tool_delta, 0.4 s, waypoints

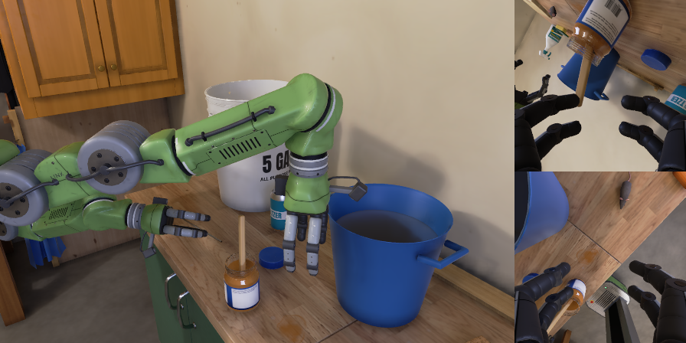R 72 399 566, 0 100 0, -29 0 -96, 74, tips 18 -45 146, 18 45 146, -18 45 146, -18 -45 146. L -129 476 778, 98 15 -9, 0 52 85, 46, tips 18 31 131, 18 -31 131, -18 -31 131, -18 31 131. Camera 634, -1 40 92, 100 3 0

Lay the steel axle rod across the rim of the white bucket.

R500500500500500500501t500499500i500500500m500500500r500499500 L488566470476526454501t500500500i500500500m500500500r500500500
